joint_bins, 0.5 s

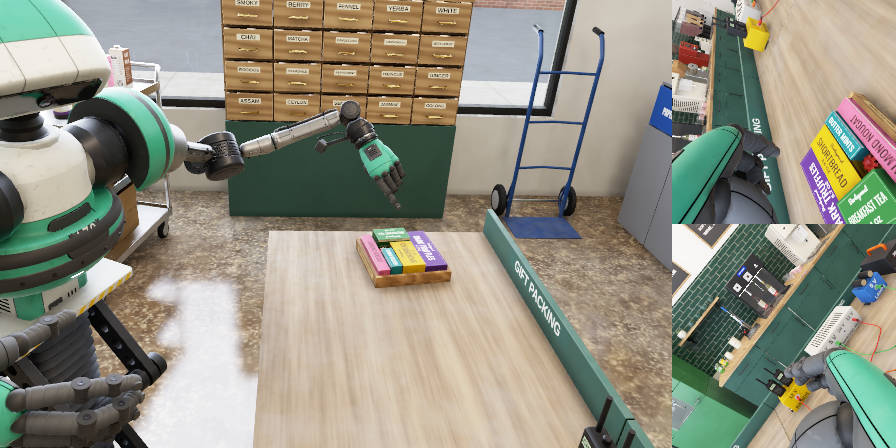R joints 1 40 42 129 -90 67 -109, 417 -301 409, 35 93 -10, 93 -36 -10, 96, tips 15 -12 123, 21 106 124, 4 106 125, -13 107 122, -28 104 102. L joints 5 62 33 71 87 -81 -97, 434 644 174, 42 28 -86, -57 82 -1, 71, tips 15 12 123, 15 -105 124, 6 -44 74, -10 -40 66, -21 -39 60. Torso joints 322. Base. Camera 759 -604 769, -31 83 -47, 93 37 5

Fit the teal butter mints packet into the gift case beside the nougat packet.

128 128 128 128 128 128 128 255 128 128 128 128 128 128 128 128 128 128 128 128 128 128 128 138 139 126 107 133 119 117 188 128 128 128 128 128 128 128 128 128 128 128 128 128 128 128 128 128 128 128
